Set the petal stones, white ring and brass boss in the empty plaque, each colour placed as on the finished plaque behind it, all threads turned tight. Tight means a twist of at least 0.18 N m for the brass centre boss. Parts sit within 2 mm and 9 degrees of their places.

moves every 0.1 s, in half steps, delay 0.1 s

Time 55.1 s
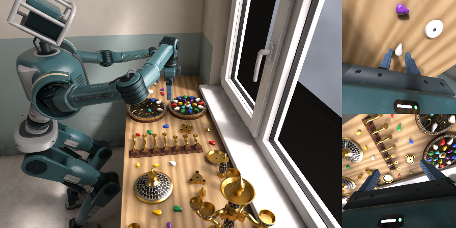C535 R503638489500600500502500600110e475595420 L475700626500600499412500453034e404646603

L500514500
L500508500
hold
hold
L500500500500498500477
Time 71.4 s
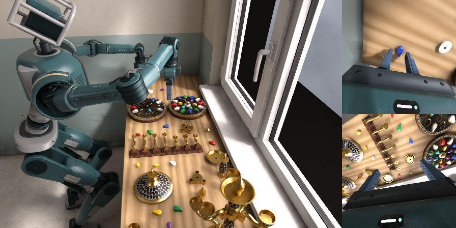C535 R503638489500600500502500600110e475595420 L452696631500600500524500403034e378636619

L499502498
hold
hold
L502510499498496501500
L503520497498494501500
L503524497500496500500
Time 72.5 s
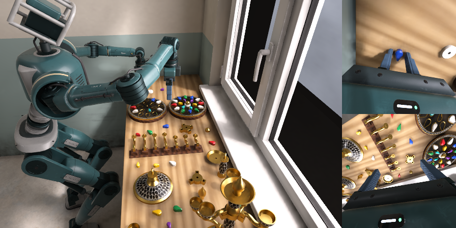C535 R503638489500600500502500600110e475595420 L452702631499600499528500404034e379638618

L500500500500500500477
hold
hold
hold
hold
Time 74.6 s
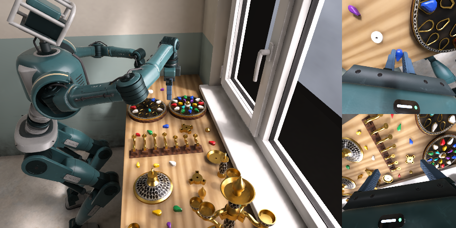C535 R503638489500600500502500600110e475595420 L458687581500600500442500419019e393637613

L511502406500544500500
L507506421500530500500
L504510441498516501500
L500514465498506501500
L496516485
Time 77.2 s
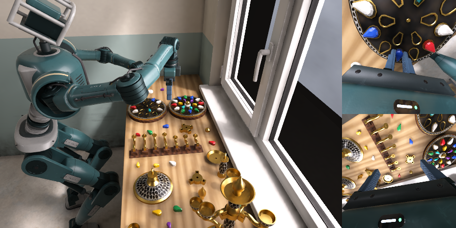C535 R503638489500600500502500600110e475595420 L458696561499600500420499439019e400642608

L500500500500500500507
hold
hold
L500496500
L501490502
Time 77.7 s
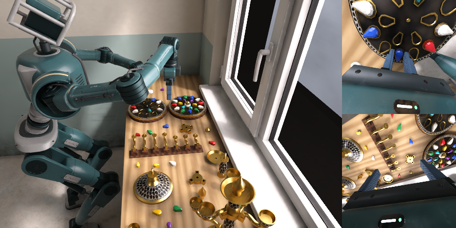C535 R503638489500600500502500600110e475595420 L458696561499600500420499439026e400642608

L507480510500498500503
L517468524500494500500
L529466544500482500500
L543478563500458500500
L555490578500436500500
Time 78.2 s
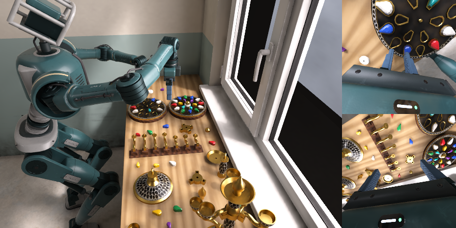C535 R503638489500600500502500600110e475595420 L464689570499600500431500427029e400638609

L559498583500424500500
L559500583500422500500
L559500583502420499500
L559500585502418499500
L560500587501418498500
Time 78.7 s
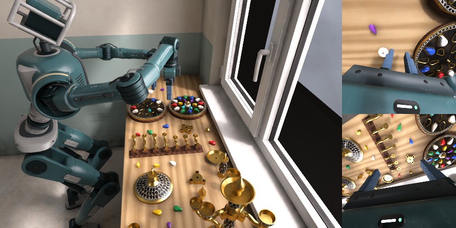C535 R503638489500600500502500600110e475595420 L480688593499600500500500400029e407636605

L556504582501424498500
L549516569502438499500
L533526551502456499500
L513534525502476499500
L500532508
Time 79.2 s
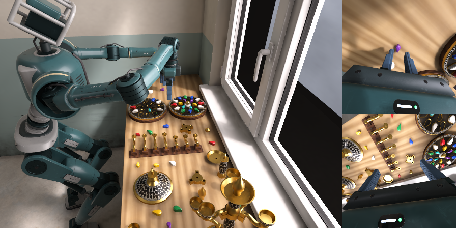C535 R503638489500600500502500600110e475595420 L491693609499600499548500412029e417634596

L498522499
L497512497
hold
L500502500
hold
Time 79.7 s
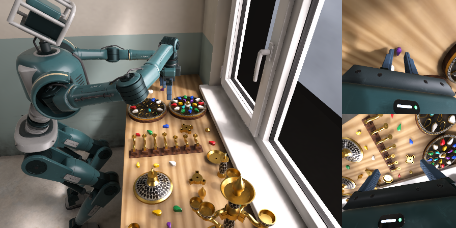C535 R503638489500600500502500600110e475595420 L490697608499600500548500412029e416636596

hold
L498510501500502500500
L498520501500506500500
L499522502
L500520500
L500514500
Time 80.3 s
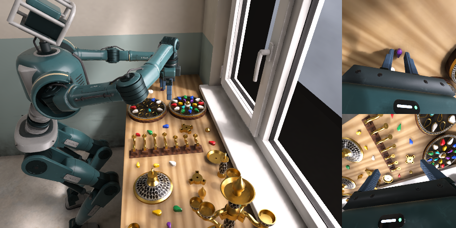C535 R503638489500600500502500600110e475595420 L490700609499600500546500411029e417638595

L500508500
hold
hold
L500500500498502501479
hold
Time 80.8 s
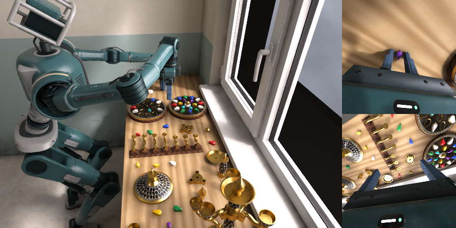C535 R503638489500600500502500600110e475595420 L490702609499600500545500411028e417638595

L500500500500500500500
hold
L500500500
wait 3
L500488500
L499476498
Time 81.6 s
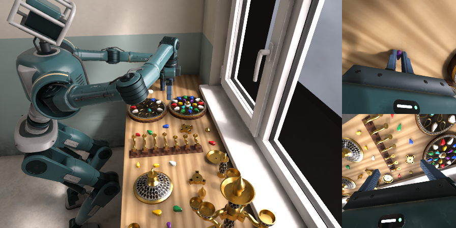C535 R503638489500600500502500600110e475595420 L490702609499600500545500411014e417638595

L499456496500498500500
L496444487500496500500
L490444457500488500500
L483456426500478500500
L478478408500474500500
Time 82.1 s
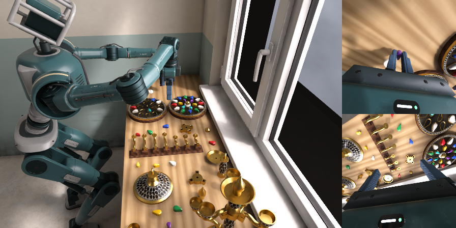C535 R503638489500600500502500600110e475595420 L488689602500600500551500414014e413635600

L476494401498472501500
L475500399498472501500
L477502396498472501500
L477502398499474502500
L478504402499474502500
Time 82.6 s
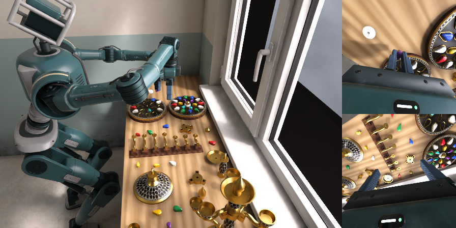C535 R503638489500600500502500600110e475595420 L482687575500600500572500430014e412640599

L481508420500482500500
L485514440500490500500
L491514461
L494512479
L497508490
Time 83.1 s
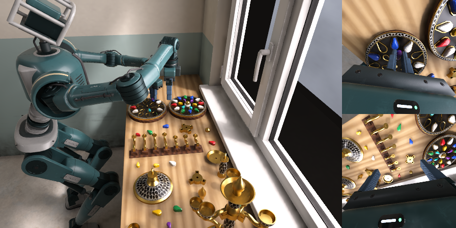C535 R503638489500600500502500600110e475595420 L478690558500600501579501439014e414644595

L499506496
hold
hold
hold
L499506496
L496514493
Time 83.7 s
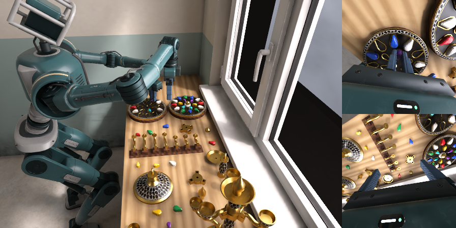C535 R503638489500600500502500600110e475595420 L477691557500600500579501439014e414644595

L495520489
L495518491
L496514495
L499510498
L500508500
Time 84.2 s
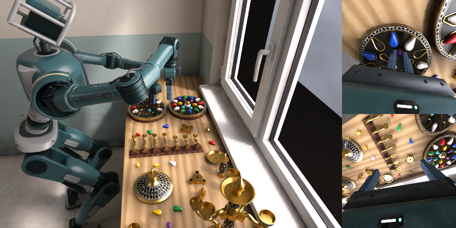C535 R503638489500600500502500600110e475595420 L476695555500600500579501439014e413646594

hold
hold
L500504500
hold
hold
L500500500
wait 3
R501500489500500500460 L500500500500500500510
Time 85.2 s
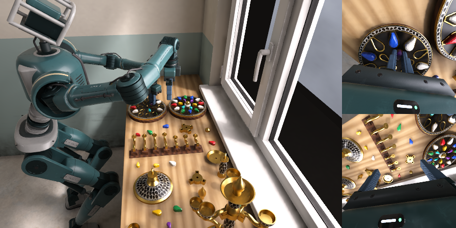C535 R503638489500600500502500600110e475595420 L476696555500600500579501439014e413646594

R500500477500500500460 L500500500500500500507
R500500456500502500460 L501492502
R501498437500504500460 L500482506
R501498415500508500460 L496468522500498500500
R501500400500512500460 L491462542498496501500
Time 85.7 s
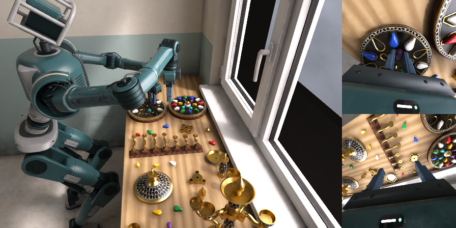C535 R503638478500600500504500600073e471597408 L476693556500600500579500439021e413645596

R502500389500514500465 L489468570498486501500
R501504387500514500500 L486480589500474500500
R503522393500514500500e452522426 L484490598500466500500
R503546408500514500500 L484494598500466500500
R506578440500516500500 L484494598500466500500
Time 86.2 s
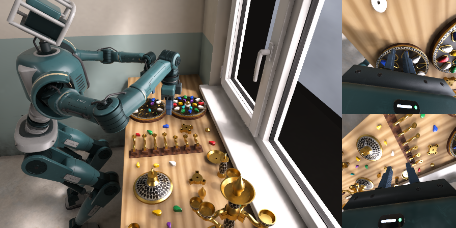C535 R504641448501600501517499599034e459604387 L473687577500600500590500457021e403641606

R509602473498516501500 L482494599500466500500
R509612489498514501500 L484494598500466500500
R509614493500514500500 L484494598500466500500
R509616493500516500500 L484492598502466499500
R509614495500514500500e509522508 L484492596502468499500
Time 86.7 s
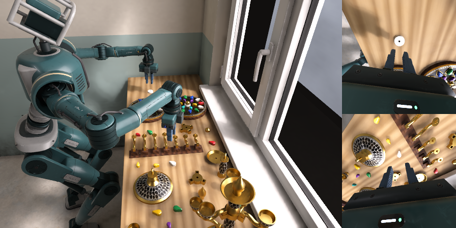C535 R506670442500600501531499595034e457613384 L468685604500600499599500488021e393638613

R509602495502510499500e509518508 L486494581500478500500
R507584496501508498500 L489496563500490500500
R505564496 L493496541
R503544497 L495498526
R502524499
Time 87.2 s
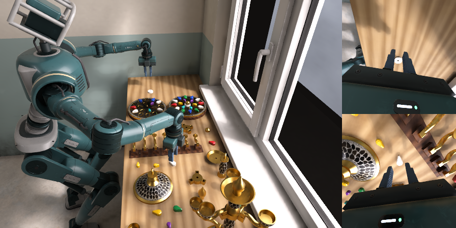C535 R508693441501600501538499592034e459618386 L465683622500600499600500502021e391636615

R500514500 L499500504
R502506499
hold
R500500500
hold
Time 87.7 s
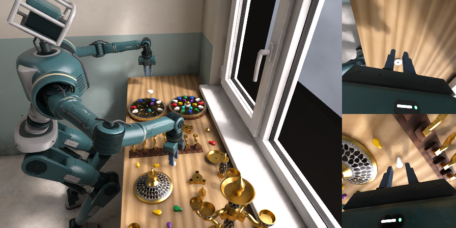C535 R509696441501600501538499592034e460618387 L465683623500600500600500502021e391636615

hold
R500502500
R500506500500502500500
R501510502499504502500
R502510501
R502510501500502500500
R500510500
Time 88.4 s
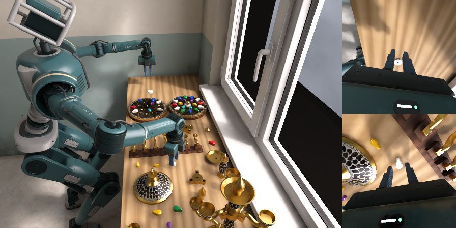C535 R509698441500600501540500592034e461619388 L465683623500600500600500502021e391636615

R498510501
R500510500
R500510500
R500510500
R500510500
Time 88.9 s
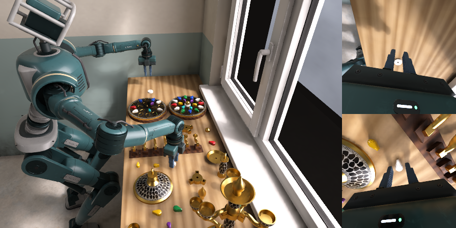C535 R509701441500600501540499591034e461620388 L465683623500600500600500502021e391636615

R500510500
R500510500
R500510500
R500510500
R500500500
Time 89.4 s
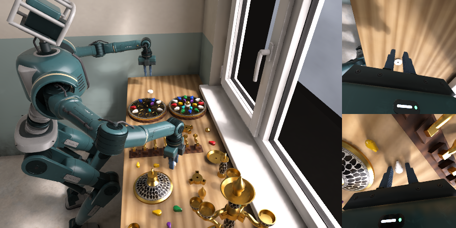C535 R509703441500600501540499591033e461620389 L465683623500600500600500502021e391636615

hold
hold
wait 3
R500496500
R500492500
R500492500
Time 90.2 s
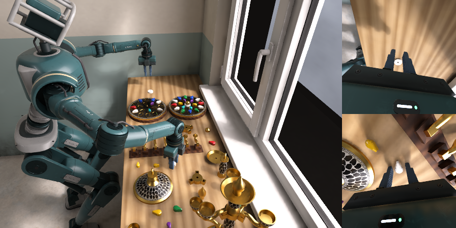C535 R509703441500600501540499591034e461620388 L465683623500600500600500502021e391636615

R500494500
hold
hold
R502500499500500500477
hold
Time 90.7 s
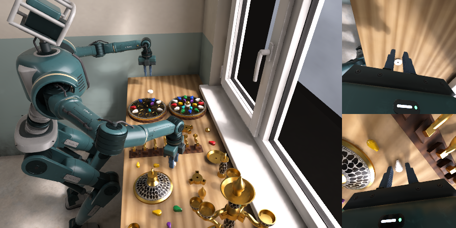C535 R509701441500600501540499591034e461620388 L465683623500600500600500502021e391636615

R500500500
hold
hold
hold
hold
hold
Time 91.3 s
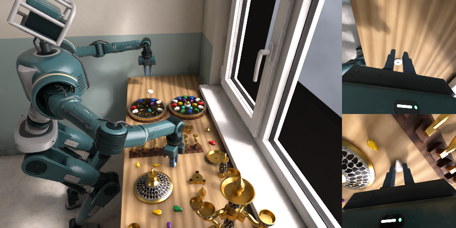C535 R509701441500600501540499591019e461620388 L465683623500600500600500502021e391636615

hold
hold
R500490500
R500476500
R497456505
R490444517
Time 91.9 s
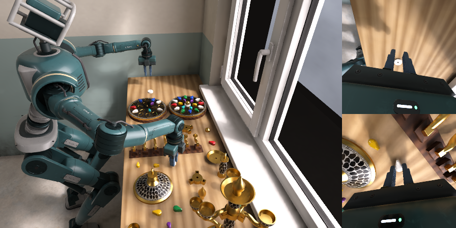C535 R509698441500600501541499591019e460619387 L465683623500600500600500502021e391636615

R478446546
R463458575
R451476597
R445494605e538494554
R444500610e544494567
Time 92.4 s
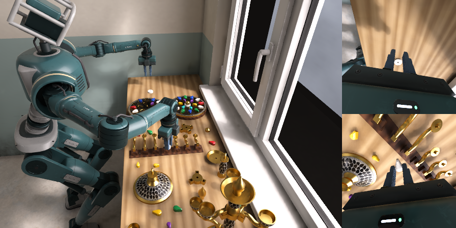C535 R499687459500600500540500591019e466616395 L465683623500600500600500502021e391636615

R444500611500498500500e544494573
R444502611
R442498612
R442498612
R444500610
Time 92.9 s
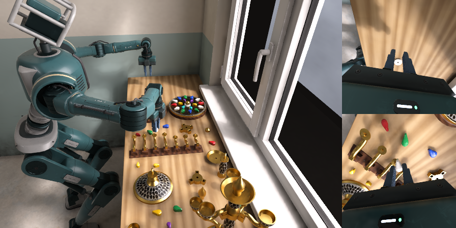C535 R483687490500600500540500592019e477616419 L465683623500600500600500502021e391636615

R442500612
R442500612502498499500
R444500611e502498616
R442500612e492500617
R442500612
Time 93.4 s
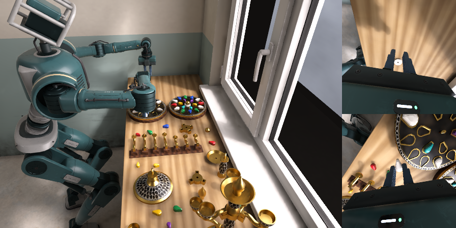C535 R467687520500600500539500592019e479617450 L465683623500600500600500502021e391636615

R445500607
R449500600
R453500592
R463504575
R475508557
